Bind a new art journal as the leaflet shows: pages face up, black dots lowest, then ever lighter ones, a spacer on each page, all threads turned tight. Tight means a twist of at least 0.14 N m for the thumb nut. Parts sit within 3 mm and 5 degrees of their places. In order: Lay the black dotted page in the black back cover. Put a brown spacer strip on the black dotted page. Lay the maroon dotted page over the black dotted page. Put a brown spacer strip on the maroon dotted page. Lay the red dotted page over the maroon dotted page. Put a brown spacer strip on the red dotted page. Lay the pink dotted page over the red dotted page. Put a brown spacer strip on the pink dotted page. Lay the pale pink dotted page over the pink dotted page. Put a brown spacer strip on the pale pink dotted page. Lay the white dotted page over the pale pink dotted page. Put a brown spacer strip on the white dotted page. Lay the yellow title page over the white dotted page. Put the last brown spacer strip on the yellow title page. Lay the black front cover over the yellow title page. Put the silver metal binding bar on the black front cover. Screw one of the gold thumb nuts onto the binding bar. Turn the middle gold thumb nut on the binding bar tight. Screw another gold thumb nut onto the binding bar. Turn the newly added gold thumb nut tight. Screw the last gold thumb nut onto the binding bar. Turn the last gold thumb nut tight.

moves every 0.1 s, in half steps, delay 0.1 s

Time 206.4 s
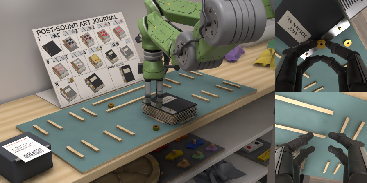C523 R515637621500600500553500585032t518476647i518524646m482524646r482476647e576569574 L510641565500600500490500400015t519516646i518484646m482492643r482505643e535575492

L508498515500616500500
L512498513500616500500
L514498512500614500500
L516498509500614500500
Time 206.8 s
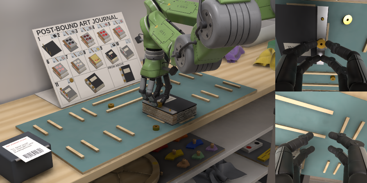C523 R515637621500600500553500585032t518476647i518524646m482524646r482476647e576569574 L511641568500600500420500439015t519516646i518484646m482492643r482505643e534578494

L517498504500614500500
Re499498502 L518498500502614501500e504520498
L518498497502616501500
L518498494500616500500
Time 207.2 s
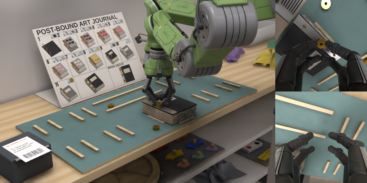C523 R515637621500600500553500585032t518476647i518524646m482524646r482476647e576569574 L515641569500600500401500517015t519516646i518484646m482493643r482505643e535580495

L516500490500616500500
L515500486500614500500
L513498485500614500500
L509500484500614500500
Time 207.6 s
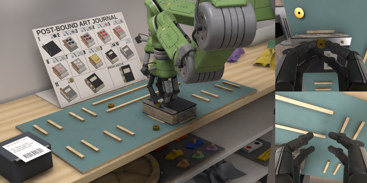C523 R515637621500600500553500585032t518476647i518524646m482524646r482476647e576569574 L518641567500600500445500584015t519515646i518484646m482493643r482505643e536584492

L504500483500608500500
L502498489500570500500
L502500494500528500500
L501498498t500493498i500511496m500502500r500498500
